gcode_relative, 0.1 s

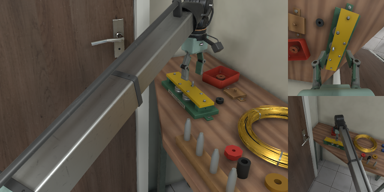R 825 573 97, 0 0 -100, -95 -31 0, 58. Base. Camera 355 -196 519, 31 81 -50, 93 -36 0

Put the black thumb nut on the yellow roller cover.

G91 G1 X10.0 Y-8.1 Z0.4 A0.0 B0.0 C8.4 S53.3
